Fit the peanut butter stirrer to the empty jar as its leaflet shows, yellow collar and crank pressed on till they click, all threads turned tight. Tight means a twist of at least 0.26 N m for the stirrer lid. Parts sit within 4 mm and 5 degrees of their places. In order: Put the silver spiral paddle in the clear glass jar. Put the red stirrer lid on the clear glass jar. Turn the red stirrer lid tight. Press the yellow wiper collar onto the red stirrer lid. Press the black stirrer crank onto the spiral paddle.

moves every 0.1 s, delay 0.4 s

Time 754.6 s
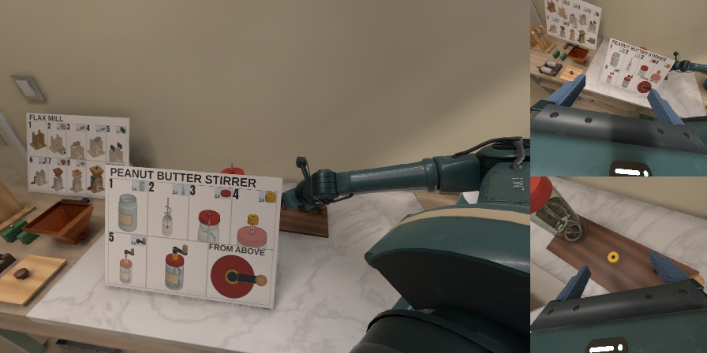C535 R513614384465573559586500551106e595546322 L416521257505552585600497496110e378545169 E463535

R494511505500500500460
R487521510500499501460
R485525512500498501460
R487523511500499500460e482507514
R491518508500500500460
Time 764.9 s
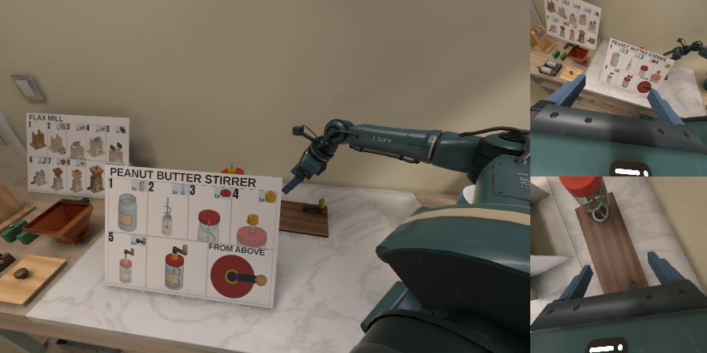C535 R522603391451585518536500593098e596543322 L416521257505552585600497496110e378544169 E463535

hold
R500500500499500499500
hold
hold
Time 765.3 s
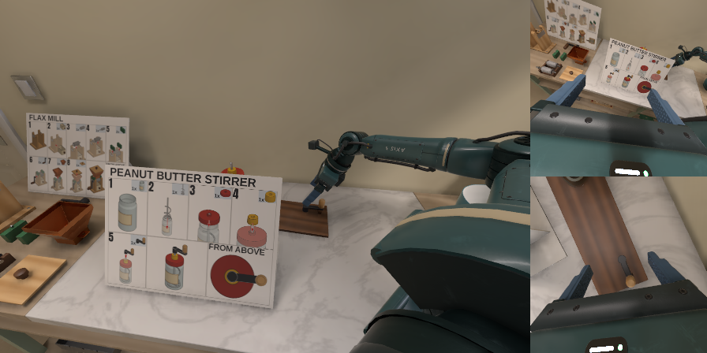C535 R536612389460590516539500592098e599543319 L416521257505552585600497496110e378544169 E463535

hold
R497513501501500500460
R493526503501499500460
R492530503501498500460
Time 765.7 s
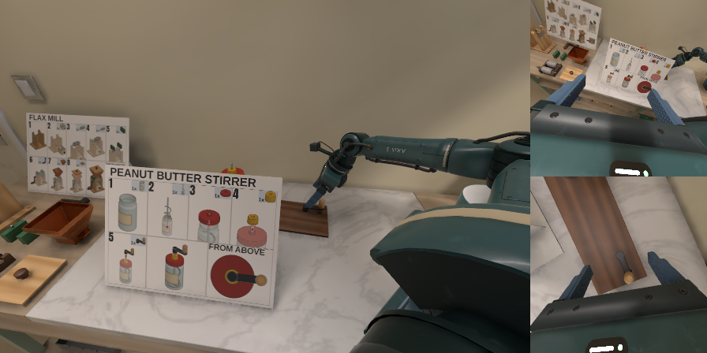C535 R536612389461591516539501592098e598543320 L416521257505552585600497496110e378544169 E463535

R493527503501499501460
R495522502500499500460
R495515502500500500460
R497508501500500500460
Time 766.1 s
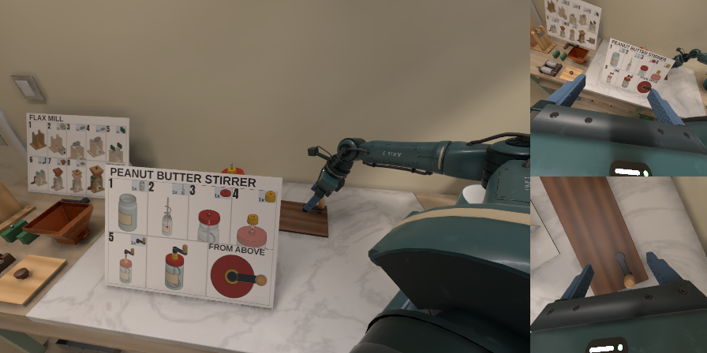C535 R534619390461591516538500592085e595545323 L416521257505552585600497496110e378544169 E463535

R499503500500500500460
R501500500500500500460
R500500500500500500465
R500500500
